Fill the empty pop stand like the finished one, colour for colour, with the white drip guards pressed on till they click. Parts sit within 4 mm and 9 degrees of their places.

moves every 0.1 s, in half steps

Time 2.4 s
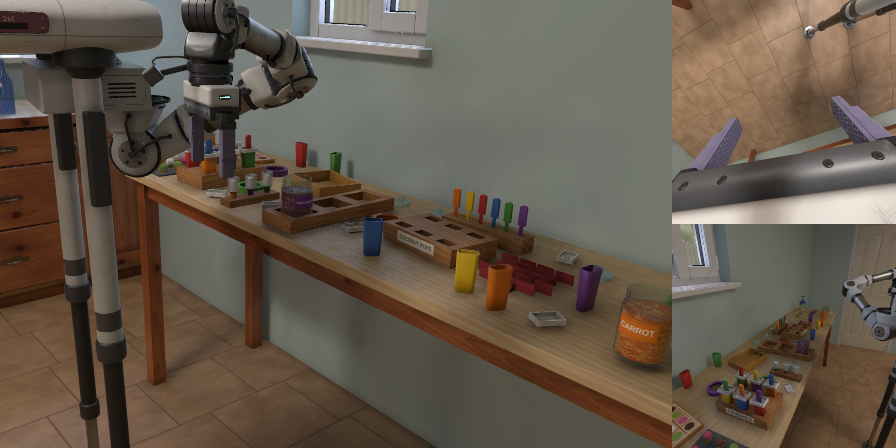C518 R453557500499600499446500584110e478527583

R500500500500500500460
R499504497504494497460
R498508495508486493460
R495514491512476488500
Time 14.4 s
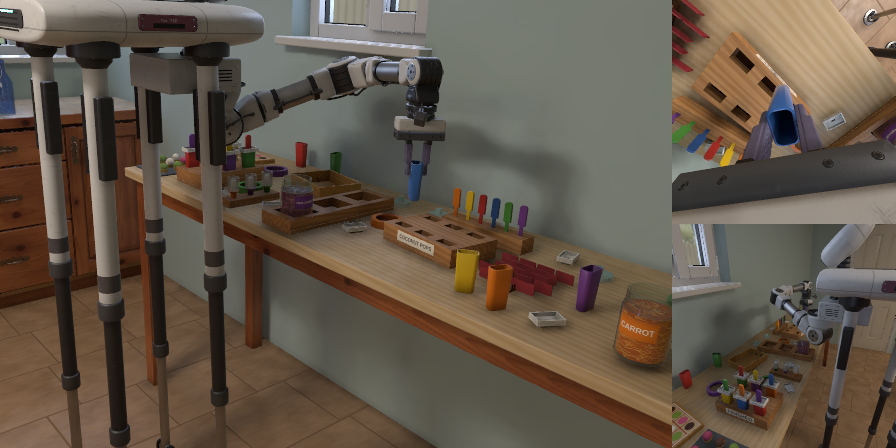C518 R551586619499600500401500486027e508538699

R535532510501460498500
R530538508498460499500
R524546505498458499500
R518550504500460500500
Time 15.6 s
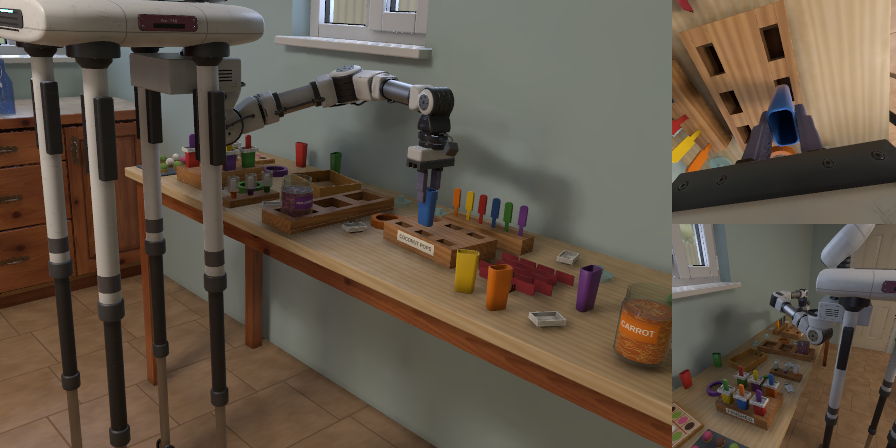C518 R559603621500600500419500442027e510544698

R501562498
R501556498
R500544500
R498530499500500500516
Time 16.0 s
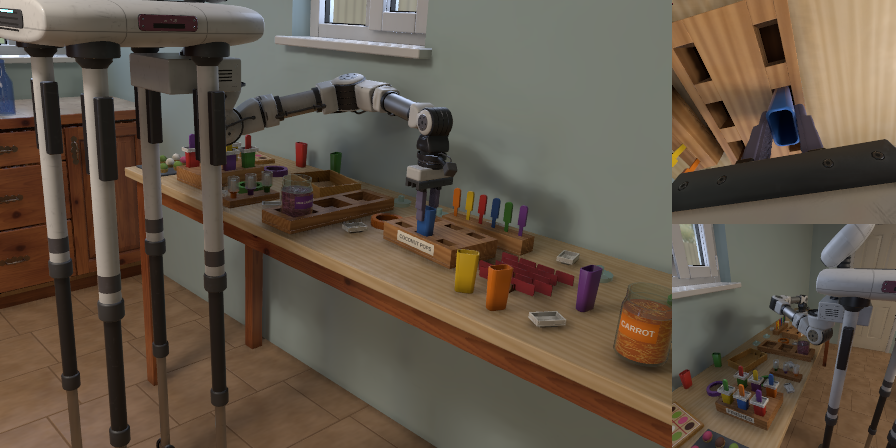C518 R559613621500600500419500441027e512549699

R500516500
R500506500
hold
hold
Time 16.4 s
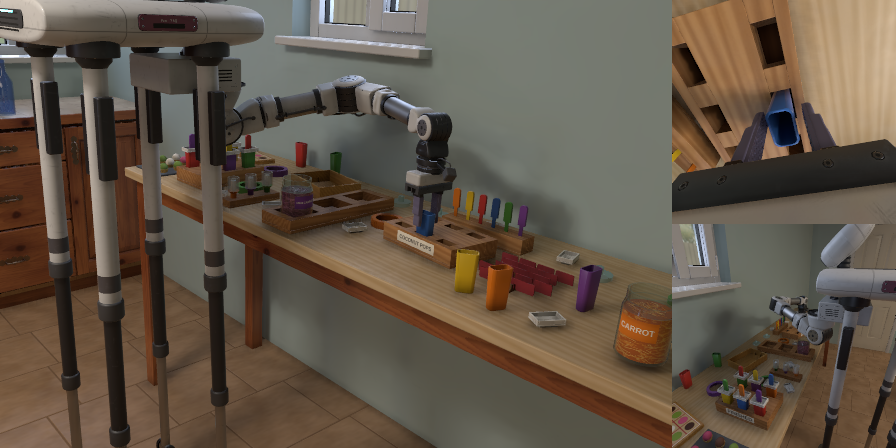C518 R559616621500600500419500441043e512550699

hold
R500468500500500500504
R498436504500502500500
R489418526500510500500
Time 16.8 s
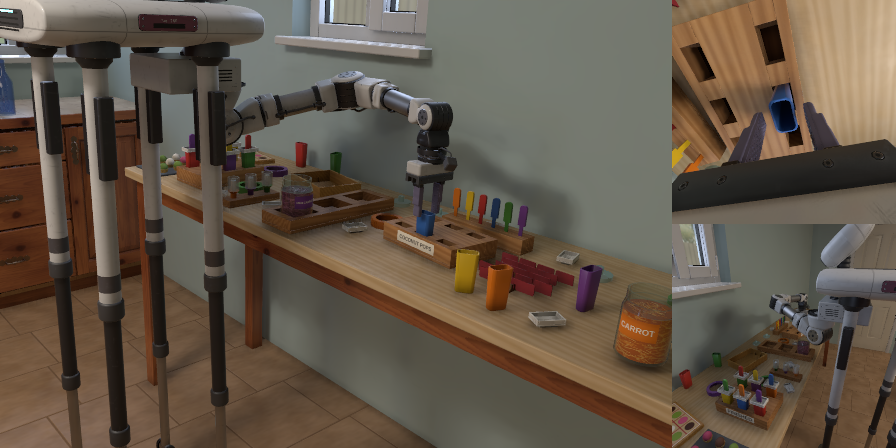C518 R559610621500600500419500442047e511547699

R478426554500518500500
R468450584500524500500
R460474601499524502500
R455492610499524502500e452502603
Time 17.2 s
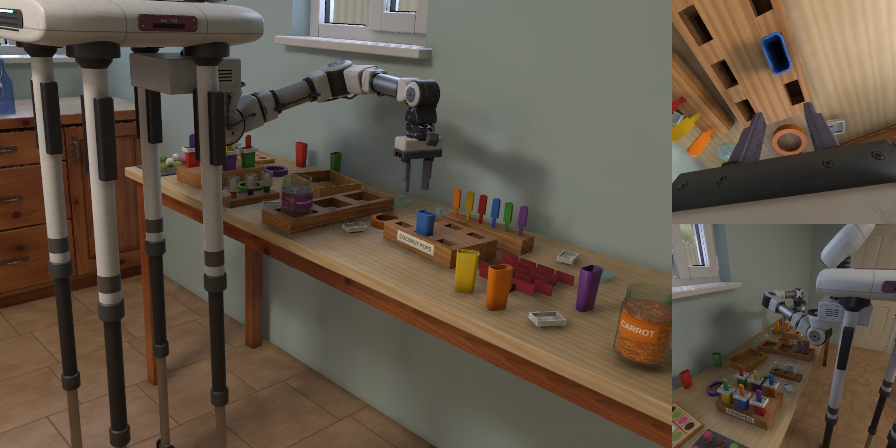C518 R552599639500600500410500456047e504541713

R454498611499522502500
R454500611501520503500
R454500611501520503500
R455502610502520501500
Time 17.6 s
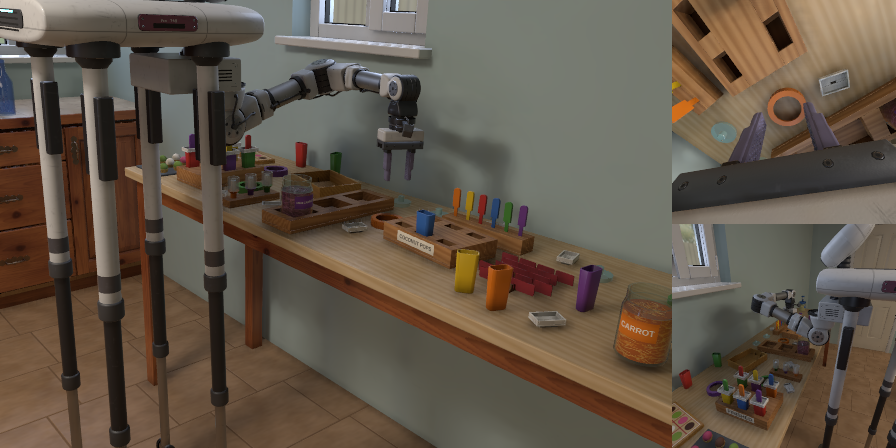C518 R544598658500600500405500468047e492542733

R455502610500522500500
R455500610499522502500
R455500610499520502500
R455500610501520503500
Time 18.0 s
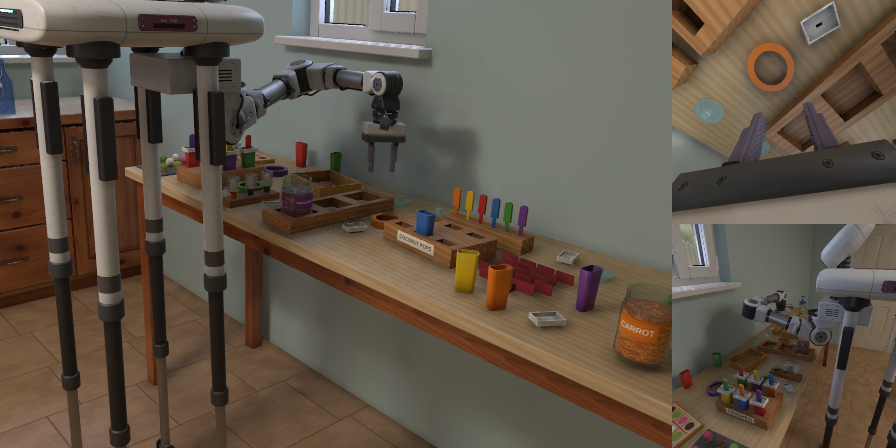C518 R534598683500600499401500484047e475545749

R455502610502520501500
R457500610502520501500
R457500610499520502500
R455500610499520502500
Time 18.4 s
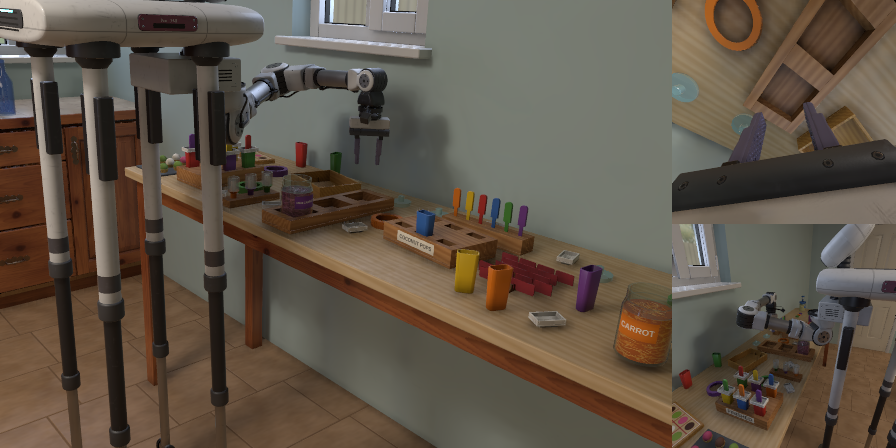C518 R527598703500600500400500496047e456548760

R455500610500520500500
R455500610500522500500
R455500610502522501500
R457500610502520501500
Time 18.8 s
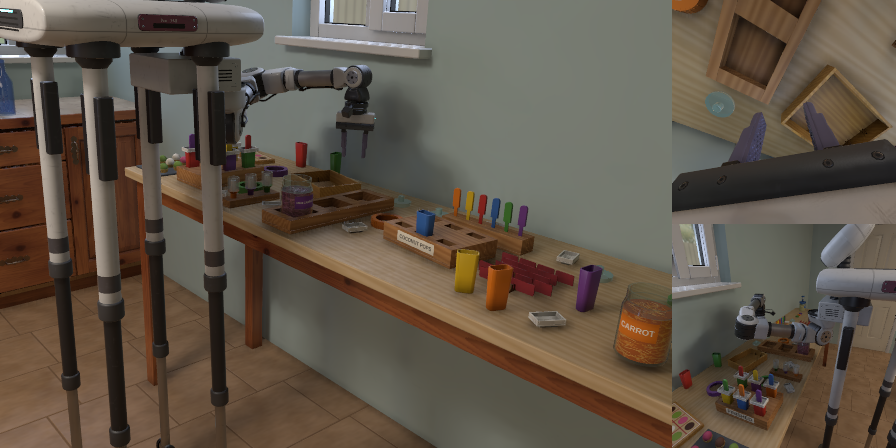C518 R516599728500600500401500513047e437553765

R457500610500520500500e416494503
R457500610499520502500e420488499
R455500610500522500500
R455500610502522501500
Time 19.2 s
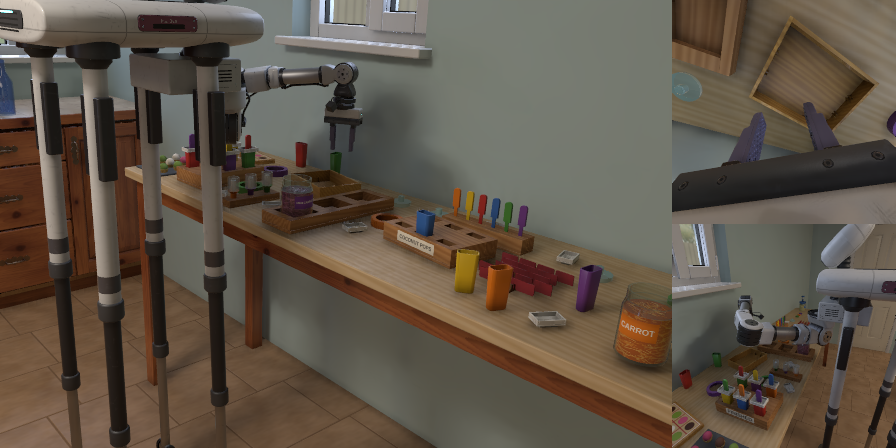C518 R508599750500600499404500527047e421553766

R456500612500520500500
R457500610500520500500
R457500610500522500500e458484491
R463502613502524501500e471474490
